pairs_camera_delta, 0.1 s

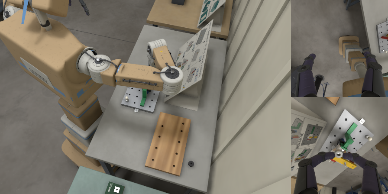R 35 -95 1277, -5 41 91, -96 23 -15, 17, tips 0 -19 130, 0 15 130. L -396 -524 1306, -1 55 84, 81 50 -32, 126, tips 0 75 146, 0 -74 147. Base. Camera 1207, 0 -55 -84

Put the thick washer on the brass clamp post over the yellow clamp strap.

R: position x=-32 y=-40 z=+26 rotation rx=+1.0 ry=-4.2 rz=-6.2 grip=-15 thumb thumb_x=+0 thumb_y=+5 thumb_z=-2 index index_x=+0 index_y=-6 index_z=-3 | L: position x=+0 y=+0 z=+0 rotation rx=-0.1 ry=+0.1 rz=-0.1 | base forward=+0 left=+0 turn_left=+0.0
